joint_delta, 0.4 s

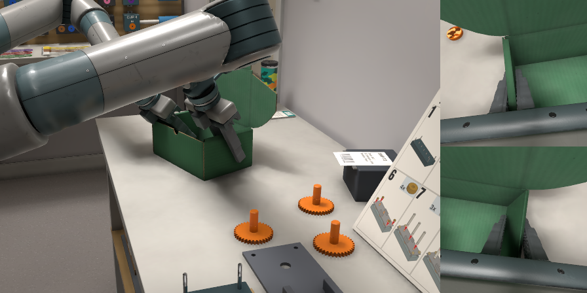R joints 110 19 -115 108 -109 61 -92, 666 -17 41, 49 10 -87, 17 -99 -2, 30. L joints 108 34 -121 126 46 -76 112, 645 182 25, 67 11 -74, 14 -99 -1, 9. Torso joints 528. Base. Camera 63 -997 501, 47 81 -36, 87 -50 1

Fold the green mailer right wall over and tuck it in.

R477493466556285548642487 L496497495501489494503497 B500500500
